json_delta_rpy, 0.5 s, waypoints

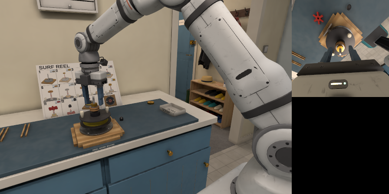R 608 243 155, 0 0 -100, -77 -64 0, 54. Camera -42 404 381, 80 -50 -31, -53 -85 -1

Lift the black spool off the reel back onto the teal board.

{"arm": {"position": {"x": -1.2, "y": 0.6, "z": -44.6}, "rotation": {"roll": 0.2, "pitch": 0.1, "yaw": -0.1}}}
